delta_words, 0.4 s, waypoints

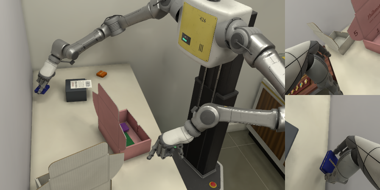R -469 957 1361, -40 91 10, -22 0 -97, 41, tips 13 17 134, 17 100 137, 7 49 68, -11 47 60. L 142 840 789, -8 100 -2, 97 9 21, 74, tips 9 10 133, 16 -113 134, 7 -47 80, -11 -43 71. Base. Camera 1037, 4 58 81, 100 -7 0

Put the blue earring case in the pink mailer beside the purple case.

R right 82 up 50 near 32 cw 16 close 15t501518497i500491501m500500500r500499500 L right 0 tipaway 0 close 1t500499500i500500500m500500500r500500500 B500500500
